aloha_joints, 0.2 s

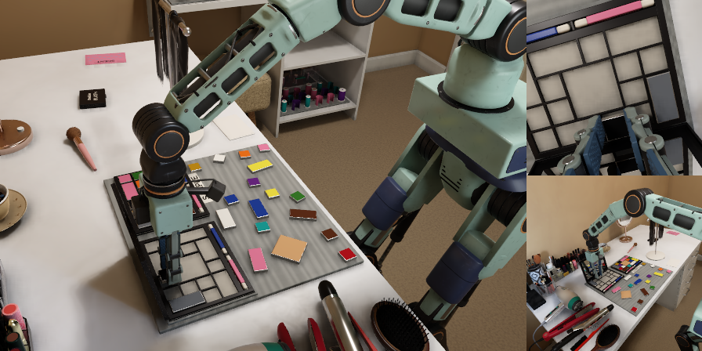R joints -1 68 3 56 -4 55 4, 686 23 51, 1 -1 -100, 0 100 -1, 26. Torso joints 367. Base. Camera 832 635 732, -37 -70 -61, -90 43 5
[-0.014, 1.196, 0.051, 0.983, -0.067, 0.956, 0.073, 0.19, 0.367, 0.000, 0.000, 0.000]

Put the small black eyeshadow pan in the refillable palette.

[-0.015, 1.208, 0.050, 0.981, -0.067, 0.944, 0.074, 0.16, 0.367, 0.000, 0.000, 0.000]
